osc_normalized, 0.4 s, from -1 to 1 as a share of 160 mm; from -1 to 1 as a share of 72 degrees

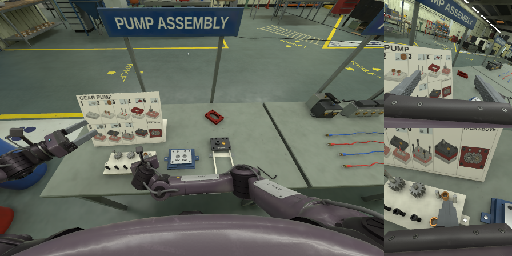R 425 220 66, 69 26 -67, 36 -93 0, 0. L 457 393 282, 75 -66 -7, -63 -74 24, 110. Base. Camera 129 1 674, 62 -3 -78, -4 -100 0

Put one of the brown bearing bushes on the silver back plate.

[-0.172, 0.128, 0.062, 0.004, 0.003, -0.012, 0.31, -0.001, 0.002, 0.000, 0.000, 0.000, 0.000, -1.00, 0.000, 0.000, 0.000]
